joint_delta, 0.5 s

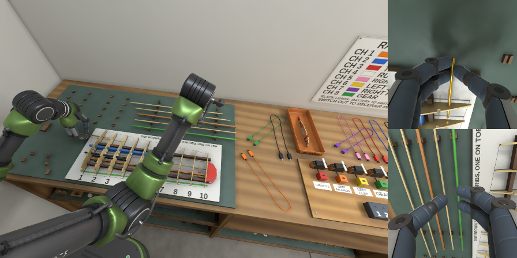R joints 16 27 99 20 -82 158, 664 -343 144, 13 3 -99, -97 -19 -13, 11, tips 0 -15 145, 12 13 146, -12 14 147. L joints -21 2 119 -19 -85 -153, 494 95 48, 0 -2 -100, 98 17 0, 0, tips 0 9 145, 12 -8 147, -12 -8 147. Torso joints 619. Base. Camera 224 -458 650, 59 17 -79, 33 -94 4

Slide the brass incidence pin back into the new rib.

R500500500500500500501t500500500i500500500m500500500 L482513487485490511499t500495498i500504498m500505498 B500500500
